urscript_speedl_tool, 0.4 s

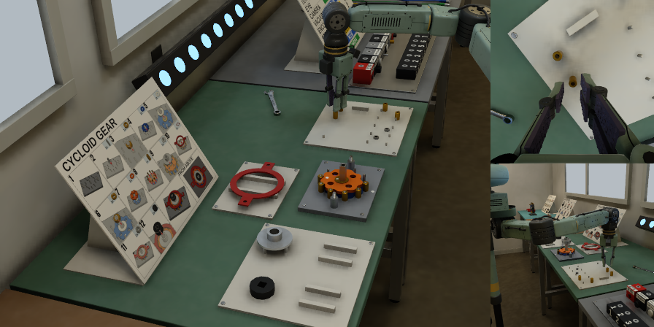R 204 859 1737, 0 100 0, 61 0 -79, 24. Base. Camera 912, -3 52 86, 100 6 0

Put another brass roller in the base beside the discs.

speedl(in_tool([0.000, 0.000, 0.028, 0.00, 0.00, 0.02]), a=5)
rq_move(203)
set_base([0.000, 0.000, 0.000])
